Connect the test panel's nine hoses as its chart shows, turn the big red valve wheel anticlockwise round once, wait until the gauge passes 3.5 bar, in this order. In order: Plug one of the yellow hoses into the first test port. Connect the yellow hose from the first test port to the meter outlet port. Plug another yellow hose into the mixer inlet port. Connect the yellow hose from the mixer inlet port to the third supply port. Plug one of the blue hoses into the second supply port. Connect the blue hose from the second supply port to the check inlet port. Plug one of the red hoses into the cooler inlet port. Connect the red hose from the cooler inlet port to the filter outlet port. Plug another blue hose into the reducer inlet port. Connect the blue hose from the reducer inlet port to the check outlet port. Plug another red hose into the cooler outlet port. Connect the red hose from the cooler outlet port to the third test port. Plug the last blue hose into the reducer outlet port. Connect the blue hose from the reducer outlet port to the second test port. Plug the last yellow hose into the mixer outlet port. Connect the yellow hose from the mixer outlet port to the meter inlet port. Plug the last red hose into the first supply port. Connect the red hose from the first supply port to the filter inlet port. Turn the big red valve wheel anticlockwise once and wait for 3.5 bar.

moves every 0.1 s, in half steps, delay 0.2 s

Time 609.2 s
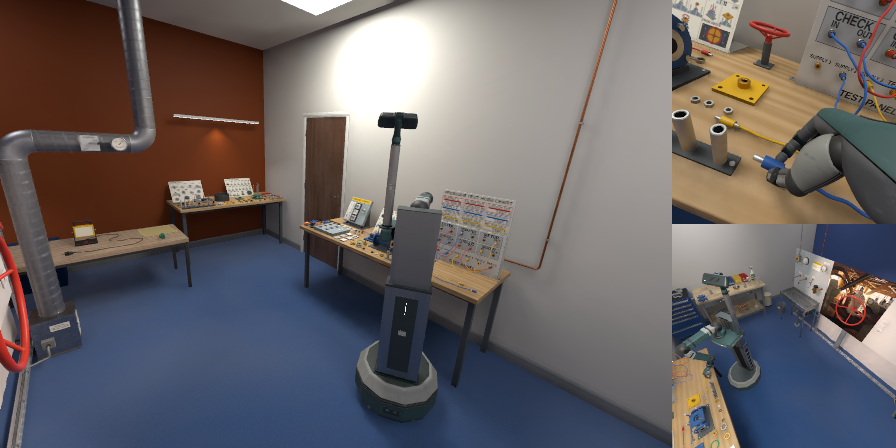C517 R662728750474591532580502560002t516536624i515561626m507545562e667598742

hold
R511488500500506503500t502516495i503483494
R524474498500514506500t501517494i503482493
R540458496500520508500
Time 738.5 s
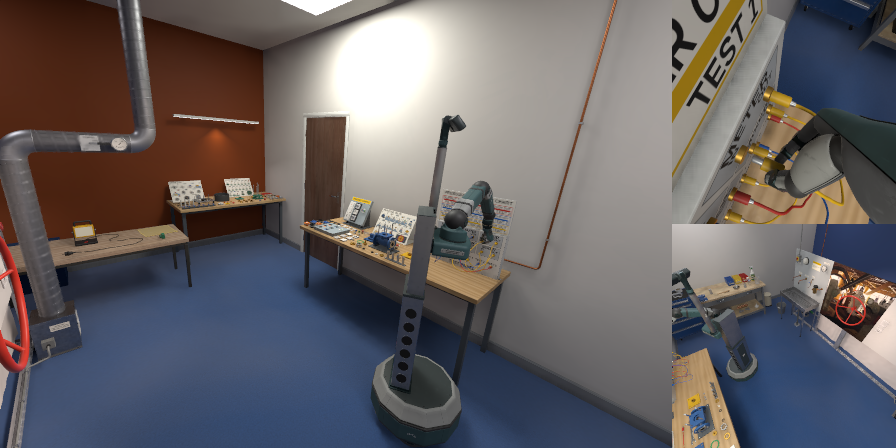C517 R781671735487573567541565436004t516532625i516558625m507545563e721565665

R509498506
R506500503
R504500501
R503498503
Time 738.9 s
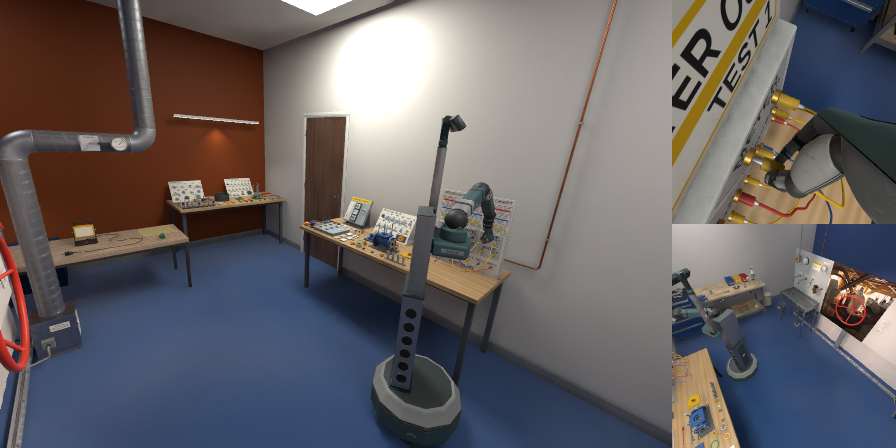C517 R783671737487574566542565437004t516532625i516558625m507545563e722568666

hold
Rt501516495i503485494
Rt501519494i503482493
Rt502523492i504478491
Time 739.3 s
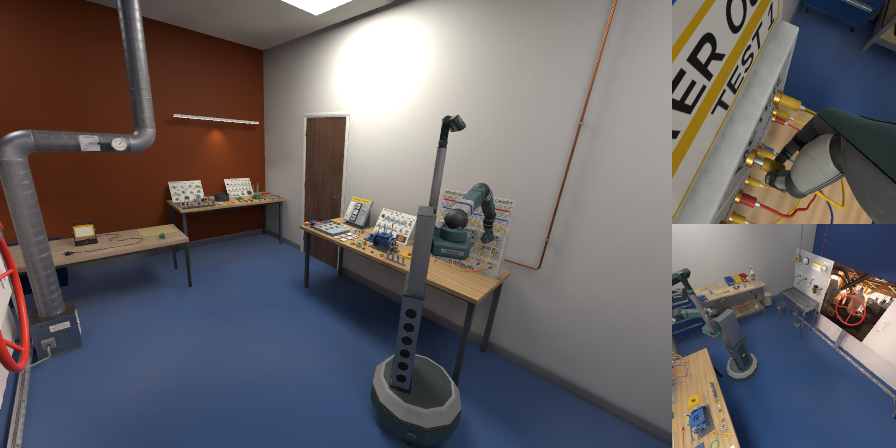C517 R783671737487574566542565437004t516533624i516558625m507545563e722568666

Rt503533486i506468484
R504498501t505537482i508464479
Ri508463479
R504498504i508463478
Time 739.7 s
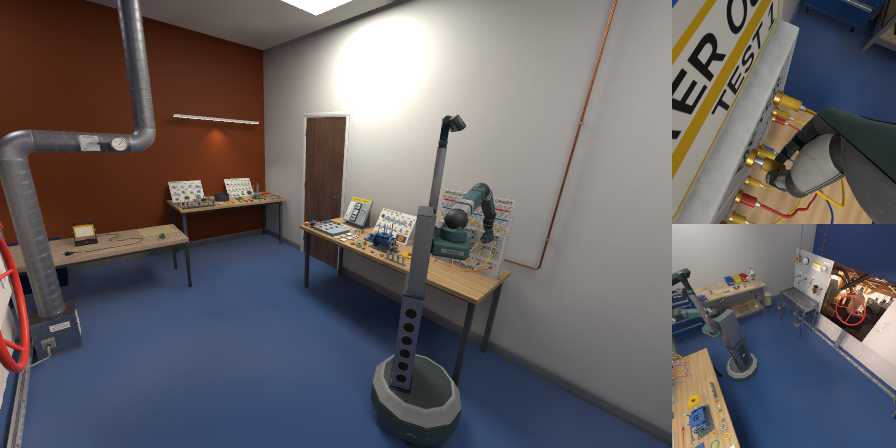C517 R783671737487574566542565437003t515534624i516558626m507545563e722568666

R506496506
R507496507
R507496507
R509496508
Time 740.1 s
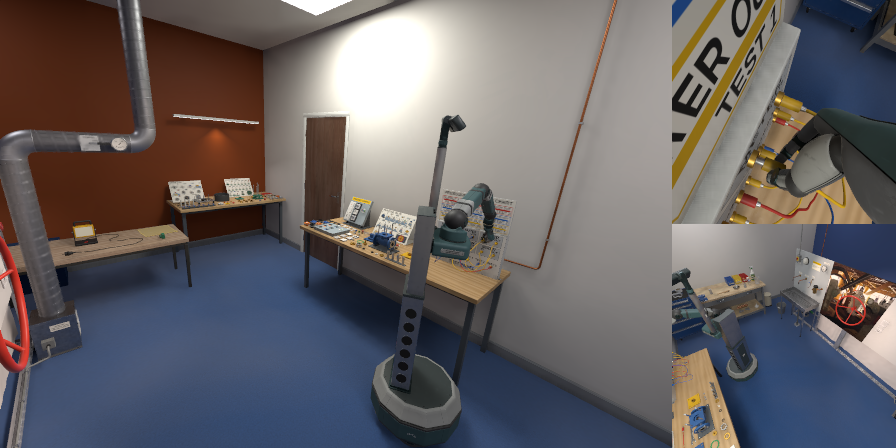C517 R784671738487574566542565436002t515535624i516558626m507545563e722569666

hold
R506496506
hold
hold
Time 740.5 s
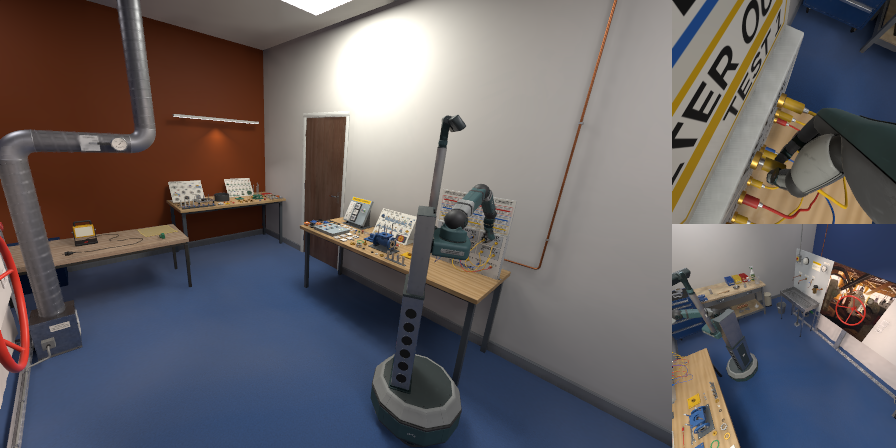C517 R785670738487574566542565436002t515535624i516558626m507545563e722570666

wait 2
R507496507
hold
R507498507
hold
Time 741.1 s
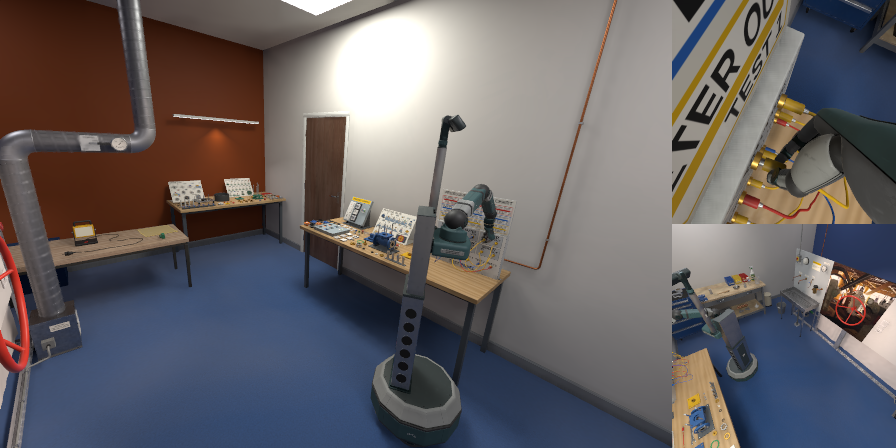C517 R785670738486574566542565436002t514535624i516558626m507545563e722570666

R504500507
hold
R503496508
hold
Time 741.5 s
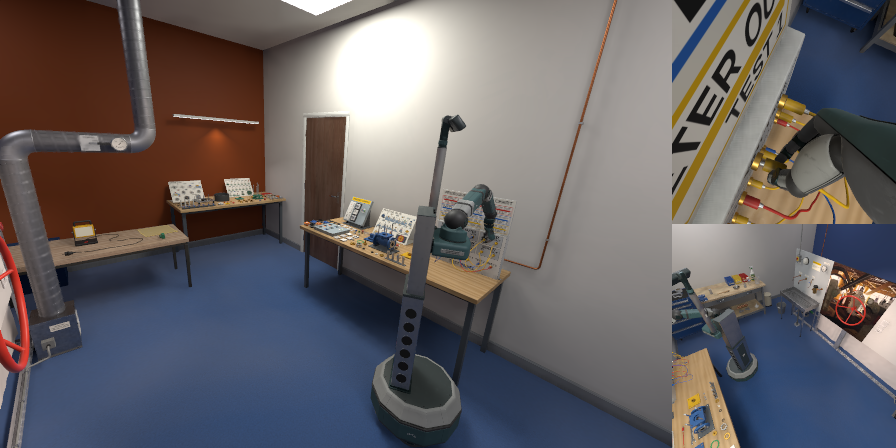C517 R785670738487574566542565436002t514535624i516558626m507545563e723570666

R504496507
R506498506
hold
hold
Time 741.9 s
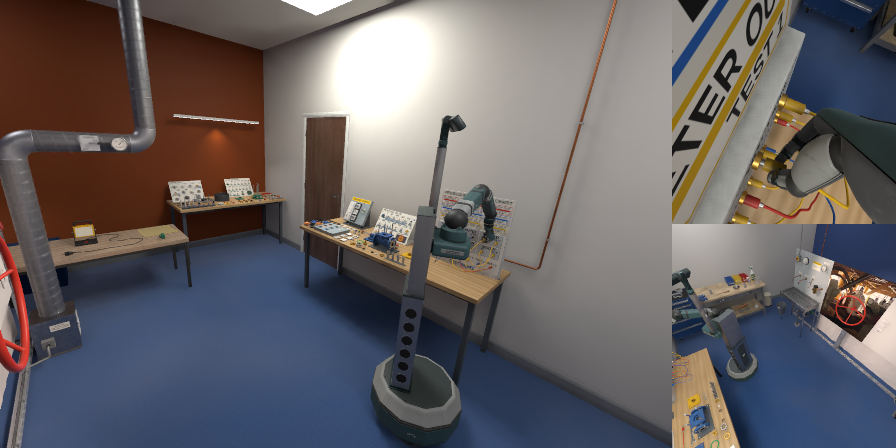C517 R785670738487574566542565436002t514535624i516559626m507545563e722570666

R503498503t506528488i506471486
R500498500t502510497i502489496
R497498500503500497500t500499500i500501500
R494500497506498494500t500497500i500503500
